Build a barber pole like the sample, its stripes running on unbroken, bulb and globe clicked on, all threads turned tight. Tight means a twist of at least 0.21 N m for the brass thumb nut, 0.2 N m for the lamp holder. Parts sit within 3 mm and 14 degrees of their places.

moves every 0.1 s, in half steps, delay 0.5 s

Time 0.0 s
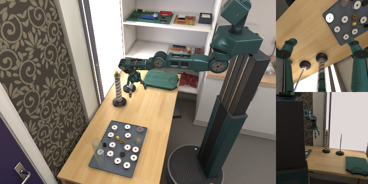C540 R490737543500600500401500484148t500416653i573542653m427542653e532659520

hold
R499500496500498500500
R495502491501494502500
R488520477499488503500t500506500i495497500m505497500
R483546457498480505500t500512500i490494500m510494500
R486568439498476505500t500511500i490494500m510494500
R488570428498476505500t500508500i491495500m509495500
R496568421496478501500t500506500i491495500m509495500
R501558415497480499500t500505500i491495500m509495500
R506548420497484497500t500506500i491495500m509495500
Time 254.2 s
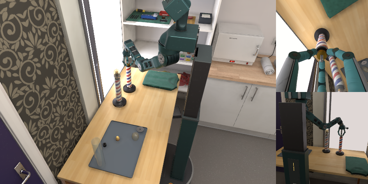C540 R473740642500600501529500404031t500476652i521512652m479512652e509700570

R498500498500608500500t500507497i492495496m509495495
R498500500500608500500m509495495
R500498500500592498500t500508497i491495496m510494495
R500498500502576498500t500510496i489494495m512493494
R500500502500568500500t500508497i491495496m510494496
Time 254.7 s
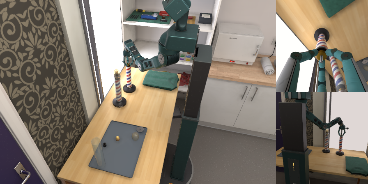C540 R474741642500600499511499401025t500479652i518510652m482510652e509700570

R500498502500548500500t500503498i496498498m504497498
R502498500500522500500t500499500i501500500m499500500
R500498500500506500500t500499500
Rt500498500i501501500m499501500
R500500500t500497500i502501500m498501500
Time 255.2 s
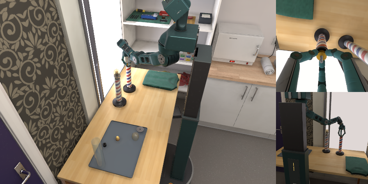C540 R473741642500600500433500426024t500479652i517510651m483510651e500687574

Rt500498500
hold
R500500500500480500500t500499500i501501500m499501500
R500500500500456500500i502501500m498501500
R502502498500440500500i502501501
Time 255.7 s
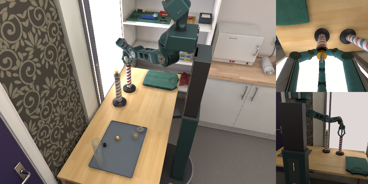C540 R473740643500600500422500437028t500477652i519511652m481511652e497677577

R502500500500444500500t500503501i498499501m503498501
R502500500500468500500
R500500500t500504500i496498500m504498500
Rt500502499i497498499m503498498
R498502500500510500500t500505498i493496497m507496496
R500500498500536500500i495497497
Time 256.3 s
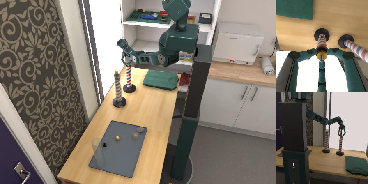C540 R473741643500600500441500419034t500475652i522512652m478513652e500687574

R500498498500556500500t500505498i494497497m507496497
R500500500500560500500t500504498i496497498m505497498
R500498500500540500500t500501499i499499499m502499499
R500498498500518500500t500499500i501500500m499500500
Rt500498500i501501500m499501500
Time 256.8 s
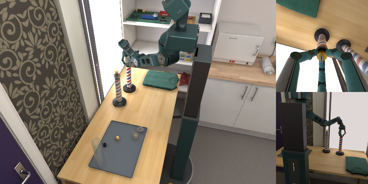C540 R473741643500600500451500413026t500478652i518510652m481511652e502690573

Rt500498500i502501500m498501500
Rt500497500i502501500m498501500
Rt500498500i502501500
R500500500500496500500i502501500
R500500500500474500500t500499500i502501500m499501500
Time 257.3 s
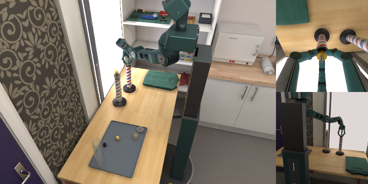C540 R473741642500600500422500437027t500478652i518510652m481511652e497677577

R500500500500450500500i502501501
R502500500500438500500
R502500500502424500500
R500500500500406500500
R500500500500394500500
R502498500500388500500
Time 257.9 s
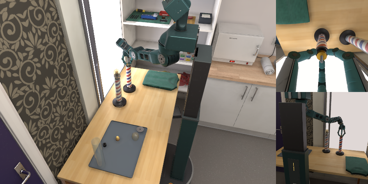C540 R473741642500600500427500432033t500474652i521512652m478512652e498680576

R502500500502412500500t500504500i496497500m504498500
R502500502502458502500
Rt500504501i495497500
Rt500500501i498499499m501500500
R500500498498526500500t500503498i494497497m505497498
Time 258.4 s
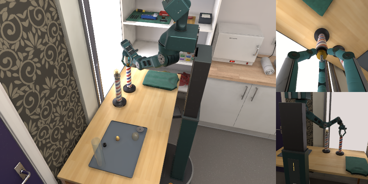C540 R473741642500600500494500400035t500474652i522513653m478513652e506697570

R500500498498568500500t500507497i490494495m510494496
R498500500500600500500t500504498i495497498m506497498
R498500500500610498500t500505498i495497498m506496497
R498498502500602498500t500506497i493496497m508495496
R500498502500584498500t500508497i492495496
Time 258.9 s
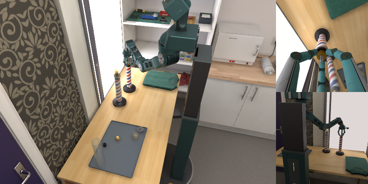C540 R474741643500600501533501406027t500478653i519511653m481511652e510701570

R500498502502572500500m509495496
R500498502502560500500t500505498i494496497m506496497
R502498502500534500500t500501499i499499499m501499499
R502498502500512500500t500499500i501500500m499500500
Rt500498500i501501500m499501500
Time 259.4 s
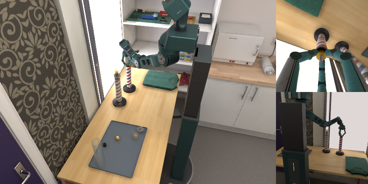C540 R473741642500600499455499411024t500478652i516509651m483510652e502691572

Rt500498500i501501500m499501500
Rt500498500i501501500m499501500
Rt500499500
R500500500500492500500
R498500498500470500500
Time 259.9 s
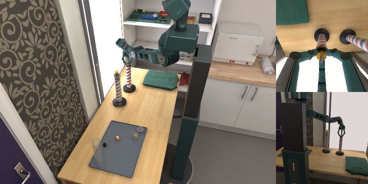C540 R473741642500600500422500437026t500478652i518510652m481511652e497677577

R500500498500448500500
R500500498500438500500
R502500500500454500500t500503501i498499501m503498501
hold
Rt500504500i498499500m503498500
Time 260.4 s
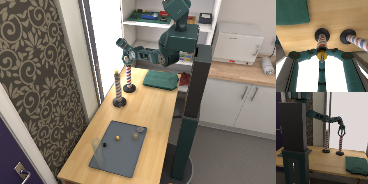C540 R474740643500600500424500436031t500475652i520511652m479512652e497678577

R500502500500502500500t500502499i496498498m504498498
R500502500500522500500t500505497i492496496m508495495
R500500500500548500500t500506497i491495496m510494495
R498500500500562500500t500506497i491495496m510494495
R498498500500552500500t500503499i496498498m505497498
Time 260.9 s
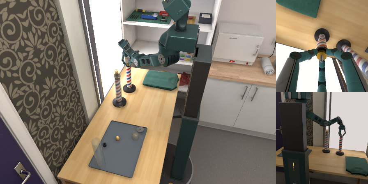C540 R474740642500600500454500411028t500477653i519511653m481511653e502691572

R500498500500528500500t500499500i501500500m500500501
Ri501501500m499501500
Rt500498500i501501500m498501500
Rt500497500i502501500m498501499
Rt500497500i502501500m498501500
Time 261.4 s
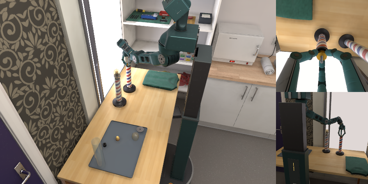C540 R474741642500600500430500428024t500479651i517510652m482510652e499683575

Ri503502500m498501500
Rm498501500
R500500500500486500500
R500500500500462500500t500499500i501501500
R500502500500442500500
R500500500500432500500
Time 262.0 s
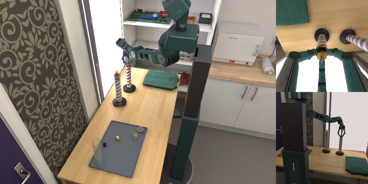C540 R474741642500600500422500437032t500475652i520512652m479512652e497677577

R500500498500416500500
R502500498500400500500
R502500500500390500500
R502500502502394502500t500501500i498499500m502499500
R502500502502434502500t500503500i496498500m504498500
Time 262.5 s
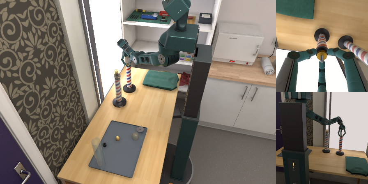C540 R473741643500600500445500417035t500474652i522513652m477513652e500687574

hold
Rt500503501i496498500m504498500
R500500498500510500500t500503501
R500500498498546498500t500499500i499500500m501499500
R500500500498586500500t500502498i495497497m505497497
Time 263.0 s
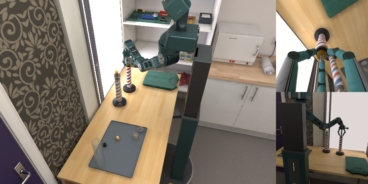C540 R474741643500600500529500404034t500474652i522512652m478513652e509700570

R500500500500606500500t500506497i493496496m508495496
R498500500500608500500t500508497i492495496m508495496
R498498502502594498500i491495496m510494495
R500498502502578498500i493495497m508495496
R500498502500568500500
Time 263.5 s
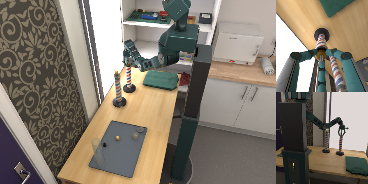C540 R473741642500600500511500401027t500476653i518510652m481511653e509700570

R502498502500548500500t500503499i497498499m503498499
R502498502500522500500t500499500i501500500m499500500
hold
R502500500500502500500t500498500i501501500m499501500
Rt500498500i501501500m499501500
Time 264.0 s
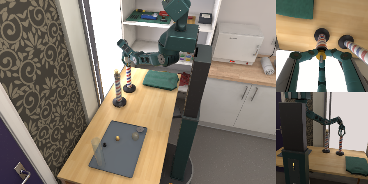C540 R473741642500600500433500426024t500478652i516509651m483510651e500687574

R500500500t500499500
Rm500500499
hold
R500500500500480500500
R500500500500454500500
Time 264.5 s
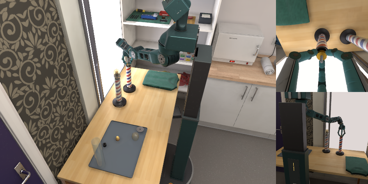C540 R474741642500600500422500438029t500476652i518511652m480511652e497677577

R500500498500440500500i500500499
R500500500500444500500t500502501i498499501m501499501
R502500500500468500500t500503501m502499501
Rt500504501
Rt500503498i496498498m504498498
R498502500500510500500t500507496i491495495m510495495
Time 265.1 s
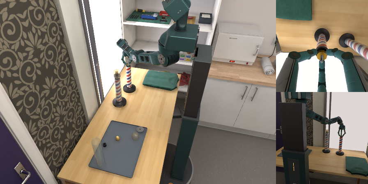C540 R473741643500600500437500422030t500476652i519511652m480512651e499684575

R498502498500536500500t500511494i486492492m514492492
R498500500500556500500t500510496i487493494m513493494
R498498500500562500500t500506498i492495496m509495496
R500498500500542500500t500502500i497498499m503498499
Rt500499500i501500500m499500500
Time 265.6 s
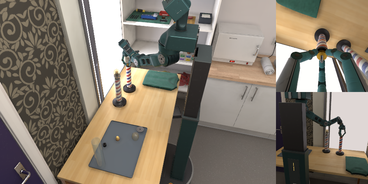C540 R474741643500600500453500412025t500479652i517510652m481511652e502691572

R500498500500504500500t500498500i501501500
Rt500498500i502501500m499501500
R500500500t500498500m498501500
hold
Rm499500500
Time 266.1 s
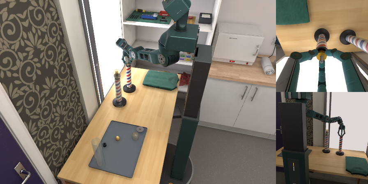C540 R474741642500600500423500437025t500479652i517510652m481511652e497678577

R500500500500496500500t500499500i503502500m499500500
R500500500500474500500t500498500m499501500
R500500500500450500500
R502500498500438500500m499501501
R502500498500426500500
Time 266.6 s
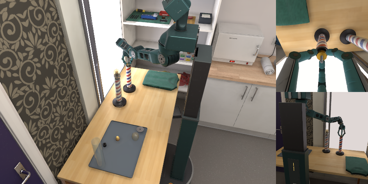C540 R473741643500600500422500437030t500476652i519511652m479512652e497677577

R500502500500406500500
R500500500500392500500
R502500500500388500500
R502500502502412502500t500504501i497498501m505497500
R502500502502458502500
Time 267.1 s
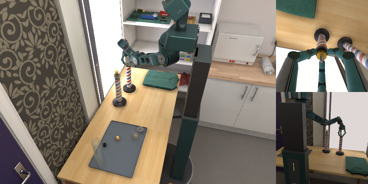C540 R473740642500600500450500414035t500474652i522513652m478513652e501688573

R500500500500490500500t500504500i496498500
Rt500503499i496498498m504498498
R500500498498526500500t500506497i493496496m508495496
R502500498498570500500i494497497
R502500498500600500500t500506497i494497497
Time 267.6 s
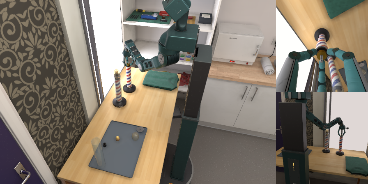C540 R473741643500600501532501405031t500476653i521512653m479512653e510700570

R500500498500610498500t500508497i493496497m508495496
R498498500502602498500i492495497m509495496
R500498502502584498500t500508497i494496497
R502498502500572500500t500510496i492495496m510494495
R502498498500560500500t500506497i494496497m507496496
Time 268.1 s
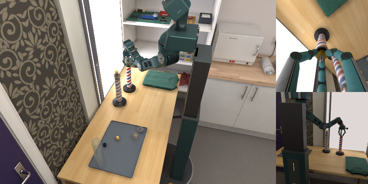C540 R474741642500600499502499400025t500478652i517510651m483510652e508699570

R500498498500536500500t500500499i498499499m502499499
R500498498500514500500t500497501i501500500m501500500
R500500500t500497501i501501500m500500499
Rt500497501i502501500m499501500
Rt500497500i502501500m498501500
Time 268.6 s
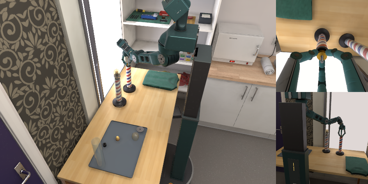C540 R473741643500600500429500429024t500480652i517510651m482510652e499684575

Rt500498500
R500500500500492500500
R498500500500468500500
R498500498500446500500i501501500m499501500
R500500498500438500500t500501500i501501501m501500500
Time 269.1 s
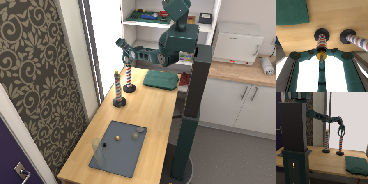C540 R473741642500600500422500437029t500476652i519511651m480511652e497677577

R502500500500456500500t500505500i498499501m504498500
hold
Rt500501500i499500500m501500500
R500500500500502500500t500502498i496498498m505497497
R500500498500522500500t500505497i493496496m509495495
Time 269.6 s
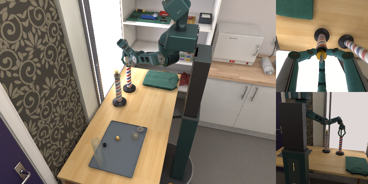C540 R473741642500600500442500419032t500474652i520512651m479512652e500686574

R500500498500546500500m508495496
R500498500500562500500t500507498i494496498m509495497
R500498500500552500500t500503499i497498499m504498499
R500498500500528500500t500499500i501500500m499500500
Rt500498500m499501500
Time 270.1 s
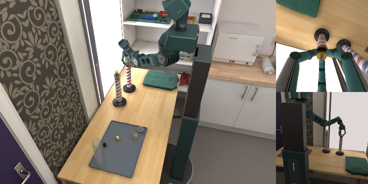C540 R473741643500600500451500413026t500478652i518510651m481511652e502691573

Rt500497500i501501500m498501500
Ri501501500
Rt500499500
hold
R500500500500486500500
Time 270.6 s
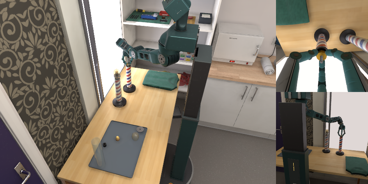C540 R473741642500600500422500437027t500478652i518510651m481511652e497677577

R500500500500462500500t500499500i502501500m499501500
R500500498500442500500
R502500498502430500500t500499501i502501501m498501500
R502500500502422500500t500499501i502501501
R502500500500418500500
R500500500500420500500t500502500i499499500m501499500
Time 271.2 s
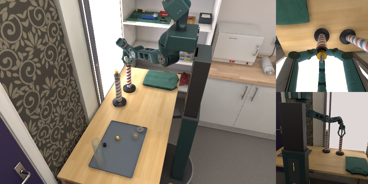C540 R473740643500600500425500434030t500476652i519511651m479512652e498678577

R500500500500448500500t500505500i496498500m504498500
Rt500505500
R500500500t500505500i496498500m504498500
R500500498500504500500t500499500i496498500m504498500
R500500498500524500500t500504498i496498498m504498498
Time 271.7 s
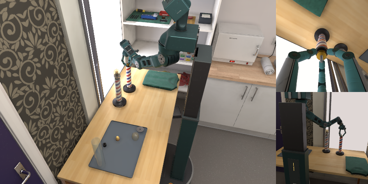C540 R473740642500600500479500402035t500474652i522513652m478513652e505696571

R500500498500548500500t500514493i485491491m515491491
R498500500500560500500t500523488i475486483m525486483
R500500500500562500500t500519491i480488488m520488488
R500498500500562500500t500521490i478487487m522487487
R500498502500562500500t500524488i476486484m524485484
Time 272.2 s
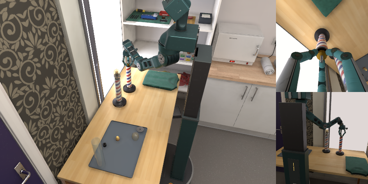C540 R474740643500600500501500400026t500478653i518510653m481511653e507698570

R502498502500562500500t500526486i474484482m527484482
R502498502500560500500m526484482
R502498500500540500500i474484482m526484482
R504498500500518500500i474484482m526484482
R504498500
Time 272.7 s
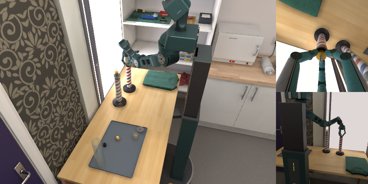C540 R473741642500600500453500412022t500479652i515509651m484509651e502691572

hold
Ri475484482m526484482
Ri475484482m525483482
Ri475484482m525483482
Ri475484482m525483482
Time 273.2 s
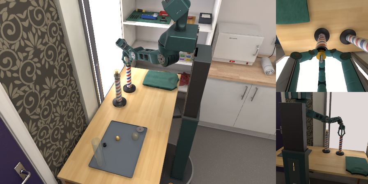C540 R473741642500600501423500436021t500479652i515509651m484509651e497678577

Ri475483482m525483482
Rt500521489i479486486m521486486
Rt500508497i492494496m508494496
Rt500499500i501500500m499500500
Rt500499500
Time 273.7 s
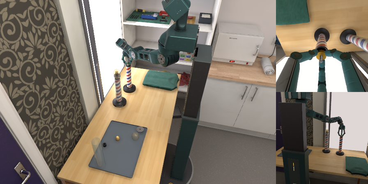C540 R473741643500600501423500437021t500479652i515509651m484509651e497678577

Rt500499500i501501500m499501500
Rt500498500i502501500m499501500
R500498500t500499499m500500499
R498488498t500493500i507504500m494503500
R494472494498498500500t500488500i512507501m487508500
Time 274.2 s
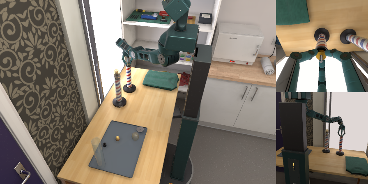C540 R473741643500600501422500437024t500477652i516509651m483510651e497678577

R480452480494492502500t500484500i516509501m483510501
R464434462488488506500t500483500i517510501m483510501
R448432446484482508500t500483500i517510500m484509500
R440440436482476510500t500483500i517510500m485509500
R434448428480472512500i512507500m489506500
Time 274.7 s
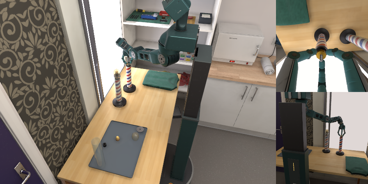C540 R473739642500600500422500437036t500472652i521512651m478513651e497678577

R432456426480470512500
R433462424480468510500t500498500
R435468420480468510500
R435472418480468512500
R437480416480468512500
